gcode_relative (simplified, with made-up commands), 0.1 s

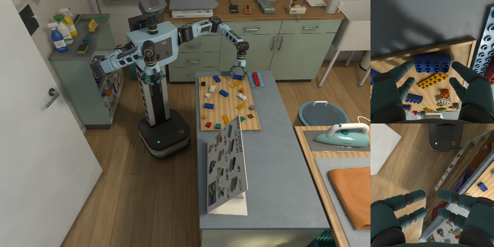R 414 -178 1146, 0 0 -100, 0 100 0, 19, tips 19 -18 109, 19 17 109, -19 17 109, -19 -17 109. L 381 492 895, 24 -24 -94, 70 72 0, 72, tips 18 44 131, 19 -44 131, -19 -44 131, -19 44 131. Base. Camera 1472 -561 2037, -58 32 -75, 50 86 -3

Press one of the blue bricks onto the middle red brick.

T1 G91 G1 X0.0 Y0.0 Z0.0 A0.0 B0.0 C0.0 S19.0
T2 G91 G1 X0.0 Y0.0 Z0.0 A0.0 B0.0 C0.0 S68.6
T2 M100 (thumb) 0.0 -6.1 0.0
T2 M100 (index) 0.0 6.4 0.3
T2 M100 (middle) 0.0 6.7 0.0
T2 M100 (ring) 0.0 -5.9 0.3
